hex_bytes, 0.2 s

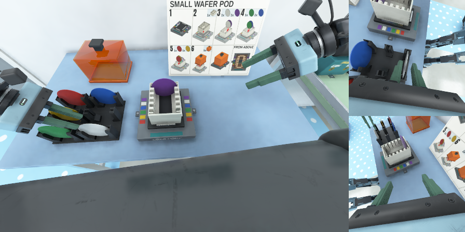R 220 249 286, -70 70 11, 15 0 99, 78. L -295 321 166, 60 80 4, 6 0 -100, 24. Base. Head -8 60. Camera 1256, 0 87 49, 100 0 0

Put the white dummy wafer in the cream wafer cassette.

8008008008008008004A278780C89E800800800C8B800800800800800
